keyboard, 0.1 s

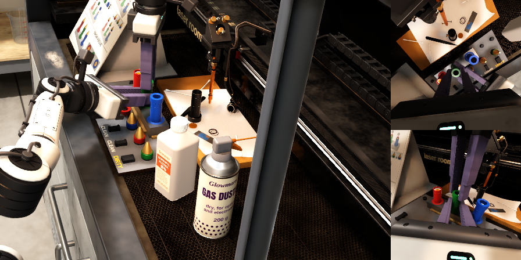R -52 669 1093, 69 33 65, 69 0 -73, 23. L -54 626 1090, 0 100 -1, -12 -1 -99, 28. Base. Camera 726, 5 57 82, 100 -8 0

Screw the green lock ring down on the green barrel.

R> x14 L> e1 x11
